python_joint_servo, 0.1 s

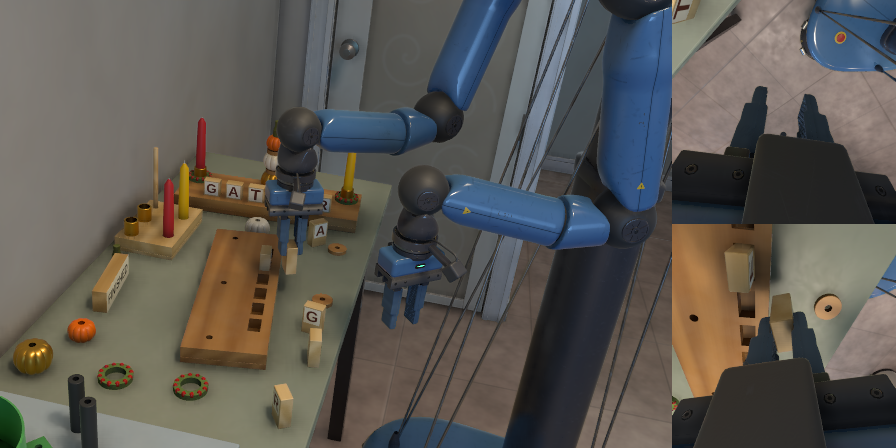R joints -25 12 87 1 -100 110, 468 -28 102, -1 2 -100, -100 -9 1, 19. L joints -5 -19 120 0 -101 -67, 319 195 102, 1 0 -100, -95 -31 0, 33. Torso joints 792. Base. Camera 685 1208 803, -21 -86 -46, -98 18 11
right.servo_j([-0.438, 0.213, 1.527, 0.024, -1.744, 1.927])
right.gripper.move(0.019)
left.servo_j([-0.086, -0.325, 2.090, 0.003, -1.758, -1.164])
left.gripper.move(0.033)
torso.move(0.792)
base.move(0.000, 0.000, 0.000)

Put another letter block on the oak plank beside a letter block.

right.servo_j([-0.424, 0.276, 1.451, 0.020, -1.720, 2.121])
right.gripper.move(0.013)
